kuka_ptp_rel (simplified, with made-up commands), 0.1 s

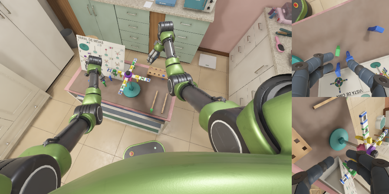R joints 4 42 64 1 -98 -128, 680 -184 269, -25 54 -80, -51 62 59, 23, tips 0 -20 145, 12 19 146, -12 19 146. L joints -4 33 59 -27 -62 -134, 718 216 143, 0 -1 -100, 82 58 0, 26, tips 0 22 146, 12 -21 147, -12 -21 146. Torso joints 750. Base. Camera 97 -14 934, 43 -10 -90, -22 -98 0

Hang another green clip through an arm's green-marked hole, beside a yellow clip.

R: GRIP(22.7)
L: PTP_REL {A1 -0.03, A2 -0.01, A3 -0.30, A4 -0.10, A5 0.25, A6 0.20}
L: GRIP(26.2)
